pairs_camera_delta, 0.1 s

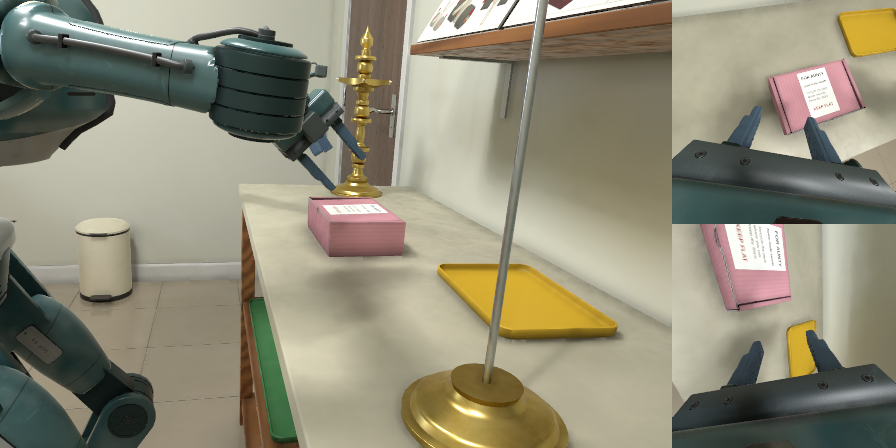R 11 -91 852, 62 66 44, 70 -71 8, 60. L -31 -162 1107, 53 84 6, -27 24 -93, 60. Base. Camera 1096, 6 -97 -25

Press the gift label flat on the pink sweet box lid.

R: position x=+0 y=+0 z=+0 rotation rx=-0.1 ry=+0.0 rz=+0.0 | L: position x=-6 y=-16 z=+15 rotation rx=-0.1 ry=-3.6 rz=-1.5 grip=+2 | base forward=+0 left=+0 turn_left=+0.0
